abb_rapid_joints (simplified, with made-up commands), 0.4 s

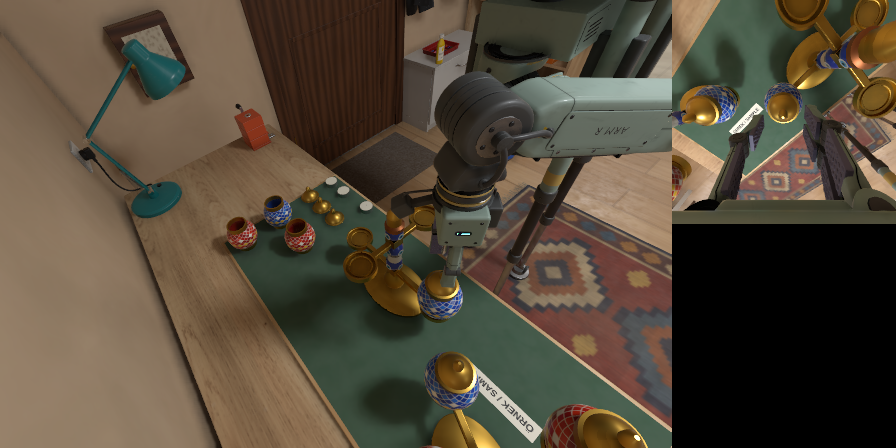R joints -76 108 73 100 69 103 18, 664 178 241, 1 0 -100, -74 -68 -1, 51. Torso joints 612. Base. Camera 926 312 664, -34 -57 -75, -76 63 -14
MoveAbsJ [-75.7,108.4,72.8,99.8,68.7,102.5,18.1], v10, fine, tool0;
g_MoveTo 50.8;
Set_torso [612.0];
Set_base [0.0,0.0,0.0];

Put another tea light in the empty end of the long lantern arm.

MoveAbsJ [-76.6,112.0,66.5,106.9,61.7,104.2,11.5], v200, fine, tool0;
Set_base [0.1,0.0,0.0];
